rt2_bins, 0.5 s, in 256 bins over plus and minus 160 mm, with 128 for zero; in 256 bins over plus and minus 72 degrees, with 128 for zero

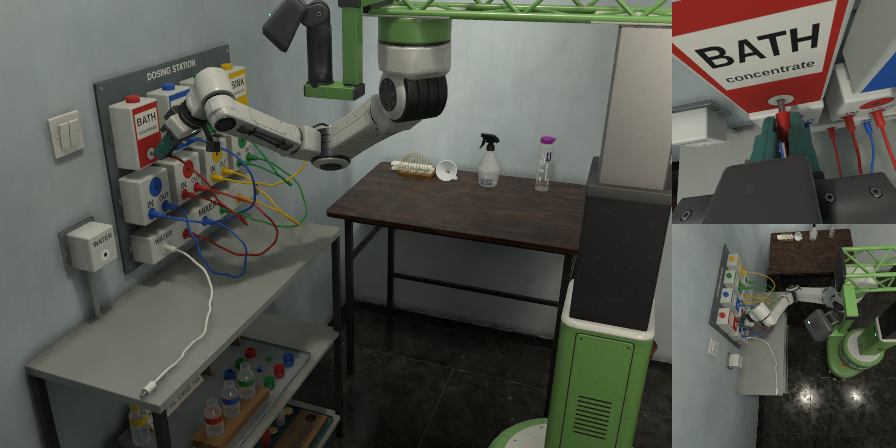R 920 50 363, 71 -1 -71, -1 -100 0, 14. Base. Camera -61 1290 842, 37 -84 -40, -92 -39 -2

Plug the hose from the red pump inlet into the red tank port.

0 145 127 129 129 126 128 254 128 128 128
